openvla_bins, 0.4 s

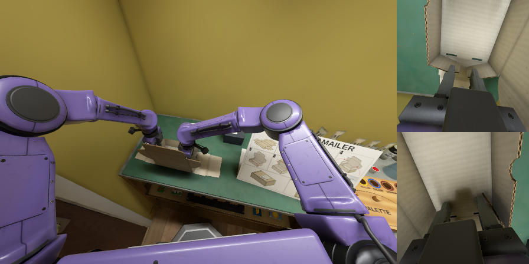R -49 141 709, 0 66 75, 25 -73 64, 55. L -218 82 702, -1 64 77, -25 75 -62, 33. Base. Head -5 50. Camera 1516, 0 -64 -76

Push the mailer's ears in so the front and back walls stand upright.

150 109 96 124 127 127 150 128 128 128 128 128 128 93 128 128 128 128 128
